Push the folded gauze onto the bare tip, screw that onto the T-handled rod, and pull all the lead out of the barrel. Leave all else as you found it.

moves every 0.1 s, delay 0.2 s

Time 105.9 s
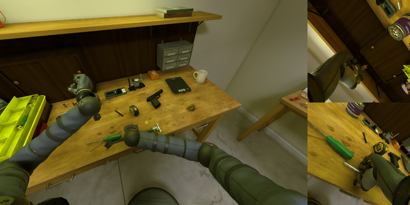C546 R465654324500600500465500594005t517533606i518562607m507544574r490540566l478539559e554613286 L403576354405500530470500405000t518463606i519449608m507455563r489457556l478459551e386601269 E503546

Rt500503500i500496500
Rt500503500i500495500
R500501499t500501500
Rt500500499i500499499
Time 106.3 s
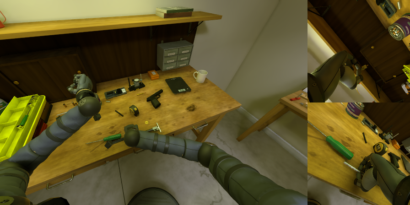C546 R465654324499600501465499594001t517535606i518557607m507544574r490540566l478539559e554613286 L403576354405500530470500405000t518463606i519449608m507455563r489457556l478459551e386601269 E503546

Rt501503498i501497498m500500498r500501498l501500499
Rt501506497i501495497m500500497r500500497l501500497
Rm500500497r500500497
Rt501506497i501494498m500500497r500500497l501500497
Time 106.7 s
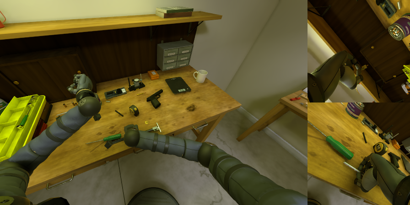C546 R465654324500600500465499594000t518535606i519556607m507544573r490541565l479539559e554613286 L403576354405500530470500405000t518463606i519449608m507455563r489457556l478459551e386601269 E503546

Rm500500497r500500497
R500501500m500500497r500500497l500500498
Rm500500497r500500497l500500498
hold
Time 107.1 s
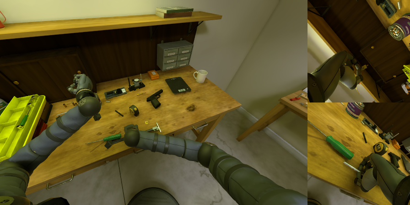C546 R465654324500600500465500594000t518536605i519555607m507544569r490540561l479540555e554613286 L403576354405500530470500405000t518463606i519449608m507455563r489457556l478459551e386601269 E503546

Rm500500497r500501498l500501498
hold
hold
R501496500498500503500m500501498r500501499l500501499
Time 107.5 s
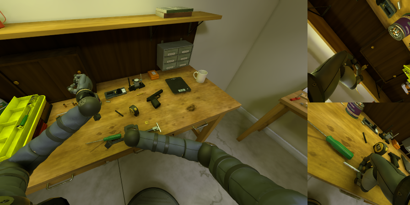C546 R465654324500600500465499594000t518536605i519555607m507544565r490541558l479540552e554613286 L403576354405500530470500405000t518463606i519449608m507455563r489457556l478459551e386601269 E503546

R502489500497500507500
R505478502495500513500 L502500500
R508469503493500518500t500507498i501493497r499501499 L506499501500501500500
R511464504492500522500 L517498504499504500500
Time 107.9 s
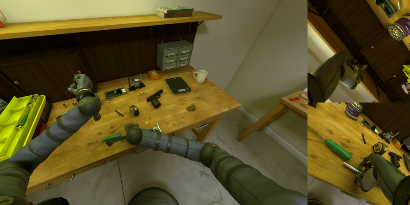C546 R466649324489599496465500594000t518536605i519555608m507545563r490542557l478541551e559613285 L404576354405500530470500405000t518463606i519449608m507455563r489457556l478459551e386602269 E503546

R513463505491500523500e534499494 L528497506499507500500
R517464507491500524500e536498493 L539497508500511500500
R520465508491500524500 L546496510500513499500
R523468508491500524500 L551497509500513500500
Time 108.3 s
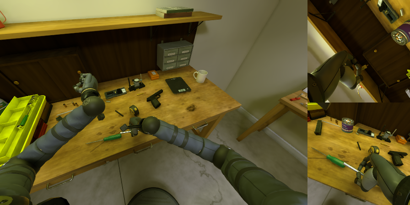C546 R470634325458589484465500594000t517537606i519555609m507545563r490542556l478541551e572613283 L414576357408500539461500408000t518463606i519449608m507455563r489457556l478459551e391604273 E503546

R525470509491500524500t501506497i502493495r500501499 L554497507500514500500
R528473510491500523500 L556499504500514500500
R530476511491500523500 L557499501500514500500
R532478512491500524500 L558500498500514500500e526505515
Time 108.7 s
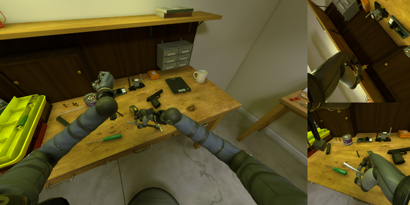C546 R479620329430567474465500594000t518537606i520555608m507545563r490543556l478541551e587613277 L437575361418501557443500418000t518463606i519449608m507455563r489457556l478459551e401608281 E503546

R534482513491500524500 L557500495500514500500e525504514
R535485514491500524500 L557500492500514500500e527505512
R536489514491500523500 L556500490500514500500
R535492513491500522500 L555500487500514500500
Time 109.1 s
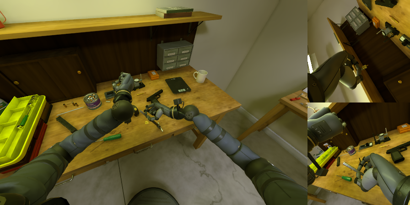C546 R493610334412535468465500594000t518536606i520555608m507545563r490543556l478541551e597612269 L462575359431500572428499431000t518463606i519449608m507455563r489457556l478459551e413610287 E503546

R532496511492499521500 L555500484500514500500
R524498508494499516500 L554500482500514500500
R516500505496499511500 L552501480500513500500e526503506
R507501502 L547502480500512500500
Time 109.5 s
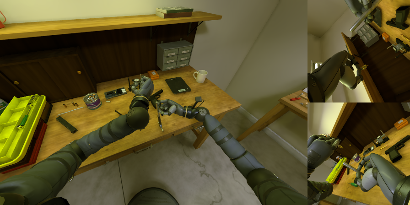C546 R506606339406505466466500594000t518536606i520555608m507545563r490543556l478541551e595617262 L487575353447500585415499447000t518463606i519449608m507455563r489457556l478459551e426613290 E503546

R501501500499500502500 L540504481500511500500
L531506483500509500500
L523508486500507500500
L515507491500504500500
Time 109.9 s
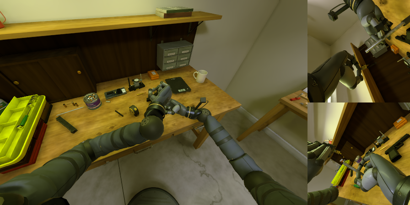C546 R508606340406500466466500594000t518536606i520555608m507545563r490543556l478541551e593619261 L505576345461500592408499461000t518463606i519449608m507455563r489457556l478459551e434614290 E503546

L509505495500503500500
L504502498
hold
L500500500
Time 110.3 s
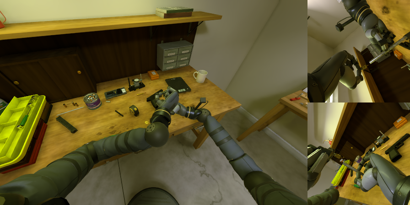C546 R508606340406500466466500594000t518536606i520555608m507545563r490543556l478541551e593619261 L509578343465500594406499465000t518463606i519449608m507455563r489457556l478459551e436615289 E503546

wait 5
L500501499497500498500
L500502497493500497500
L500502496491500497500
L499502497491500497500
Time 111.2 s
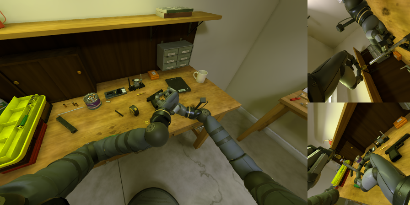C546 R508606340406500466466500594000t518536606i520555608m507545563r490543556l478541551e594619261 L509579342465505594406500465000t518463606i519449608m507455563r489457556l478459551e437616289 E503546

L500501498
L500500499498500499500
hold
hold
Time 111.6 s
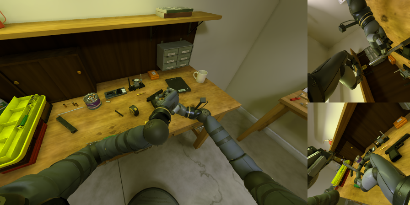C546 R508606340406500466466500594000t518536606i520555608m507545563r490543556l478541551e594619261 L509580341466514593406499465000t518463606i519449608m507455563r489457556l478459551e440616288 E503546

Rt501506498i500492495
hold
hold
hold
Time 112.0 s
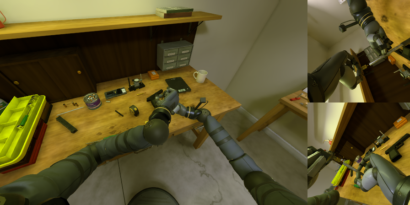C546 R508606340406500466466500594000t518536607i519555608m507545563r490543556l478541551e594619261 L509580341466514593406500465000t518463606i519449608m507455563r489457556l478459551e440616288 E503546

hold
L500501500
hold
L500501500
L500501500
hold
L500501500
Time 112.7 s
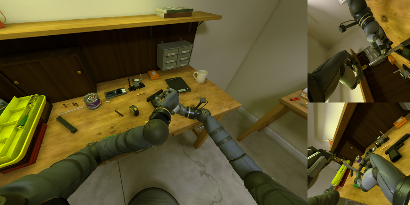C546 R508606340406500466466500594000t518536607i519555608m507545563r490543556l478541551e593619261 L509580341466514593406500465000t518463606i519449608m507455563r489457556l478459551e439616288 E503546

hold
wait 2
L500501500
hold
hold
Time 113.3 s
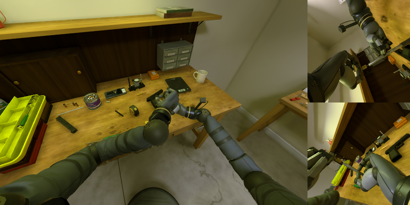C546 R508606340406500466466500594000t518536607i519555608m507545563r490543556l478541551e593619261 L509581341466514593406500465000t518463606i519449608m507455563r489457556l478459551e439617288 E503546

hold
L500501500
hold
L500502500
hold
L500503500
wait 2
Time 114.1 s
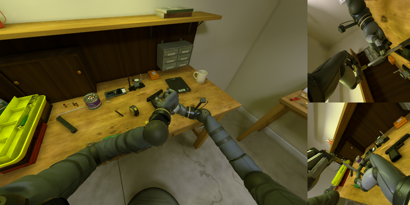C546 R508606340406500466466500594000t518536607i519555608m507545563r490543556l478541551e594619261 L509581341466514593406500465000t517463606i519449608m507455563r489457556l478459551e439617288 E503546

L500502501
hold
hold
hold
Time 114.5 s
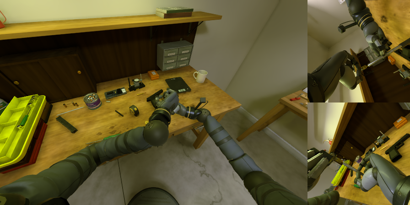C546 R508606340406500466466500594000t518536607i519555608m507545563r490543556l478541551e593619261 L509581341466514593406500465000t517463606i519449608m507455563r489457556l478459551e439617288 E503546

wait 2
L500501500
L500499500
Rt500505498i502492494 L500498501
L500497501
L500497500
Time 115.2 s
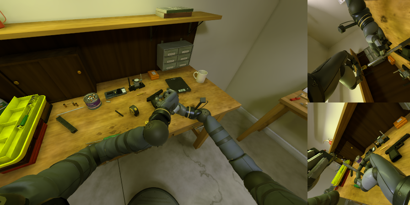C546 R508606340406500466466500594000t518536607i519555608m507545563r490543556l478541551e593619261 L509581341466514593406499465000t517463606i519449608m507455563r489457556l478459551e439617288 E503546

L500498499
hold
hold
L500501500
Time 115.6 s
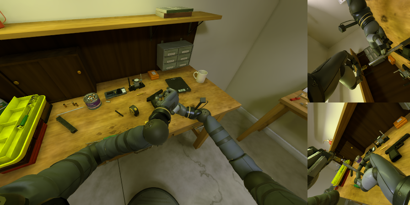C546 R508606340406500465465500594000t518536607i519555608m507545563r490543556l478541551e594619261 L509580341466514593406500465000t517463606i519449608m507455563r489457556l478459551e439616288 E503546

hold
L500501500
hold
L500501500
hold
L500501500
hold
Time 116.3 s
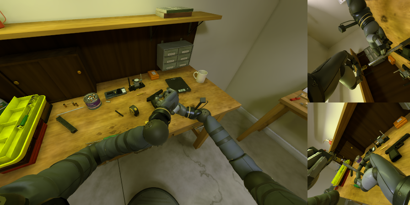C546 R508606340406500465465500594000t518536607i519555608m507545563r490543556l478541551e594619261 L509581341466514593406500465000t517463606i519449608m507455563r489457556l478459551e439617288 E503546

hold
L500501500
hold
L500502500
hold
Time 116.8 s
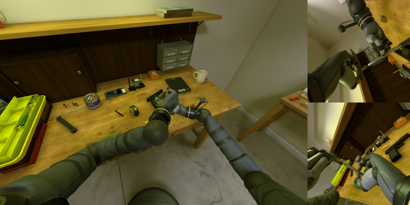C546 R508606340406500465465500594000t518536607i519555608m507545563r490543556l478541551e594619261 L509581341466514593406500465000t517463606i519449608m507455563r489457556l478459551e439617288 E503546

L500502500
hold
L500502500
hold
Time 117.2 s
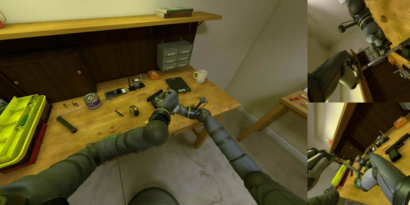C546 R508606340406500466466500594000t518536607i519555608m507545563r490543556l478541551e594619261 L509581341466514593406500465000t517463606i519449608m507455563r489457556l478459551e439617288 E503546

hold
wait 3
L500500500
L500499500
L500498501499500500500
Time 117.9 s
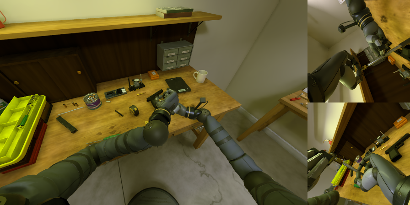C546 R508606340406500465465500594000t518536607i519555608m507545563r490543556l478541551e594619261 L509581341466514593406500465000t517463606i519449608m507455563r489457556l478459551e439617288 E503546

L500498501497500499500
L500498500496500498500
L500499500496500498500
L500499501497500499500
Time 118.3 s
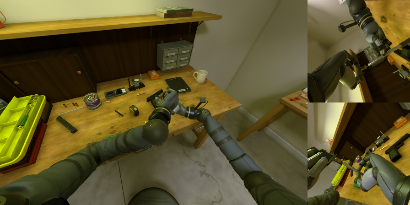C546 R508606340406500465465500594000t518536607i519555608m507545563r490543556l478541551e593619261 L509581341466516592406499465000t517463606i519449608m507455563r489457556l478459551e440617288 E503546

L500499501497500499500
hold
hold
hold
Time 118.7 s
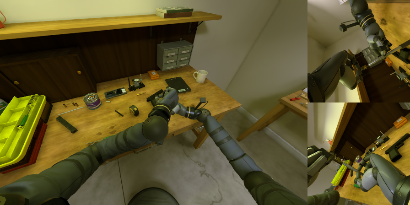C546 R508606340406500465465500594000t518536607i519555608m507545563r490543556l478541551e593619261 L509581341466522592406499465000t517463606i519449608m507455563r489457556l478459551e441616288 E503546

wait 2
L501500500
hold
L501501500
hold
L500501500
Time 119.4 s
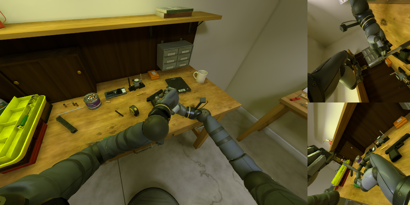C546 R508606340406500465465500594000t518536607i519555608m507545563r490543556l478541551e593619261 L509581341466522591406500465000t517463606i519449608m507455563r489457556l478459551e442616289 E503546

hold
L500501500
hold
hold
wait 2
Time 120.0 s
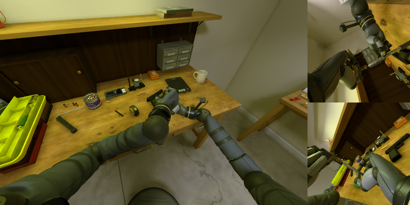C546 R508606340406500465465500594000t518536607i519555608m507545563r490543556l478541551e594619261 L509581341466522591406500465000t517463606i519449608m507455563r489457556l478459551e442617288 E503546

L500500501
hold
L499500500
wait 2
L500501499
L501501499
